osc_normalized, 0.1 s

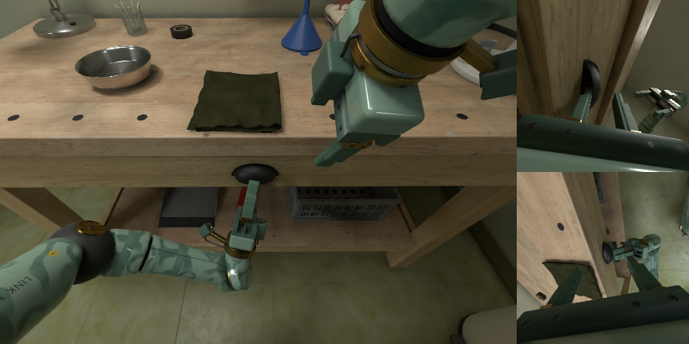R 485 -83 955, 39 14 -91, -92 1 -40, 77. L 537 10 766, 61 -21 77, -78 0 62, 34. Base. Head 0 50. Camera 257 0 1140, 64 0 -77, 0 -100 0

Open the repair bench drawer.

[0.000, 0.000, 0.000, 0.000, 0.000, 0.000, -0.40, -0.054, -0.006, 0.000, 0.000, 0.000, 0.000, 0.42, 0.000, 0.000, 0.000, 0.000, 0.000]
